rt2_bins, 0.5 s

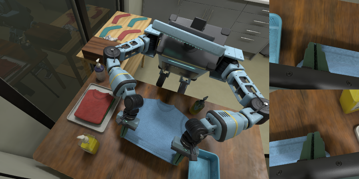R 696 -147 141, 55 -2 -84, -1 -100 1, 3. L 700 146 144, 56 -2 -83, -2 -100 1, 3. Base. Camera 871 -25 871, -53 -22 -82, -43 90 4

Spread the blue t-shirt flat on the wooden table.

0 83 128 171 129 125 128 252 81 128 170 129 124 130 255 128 128 128
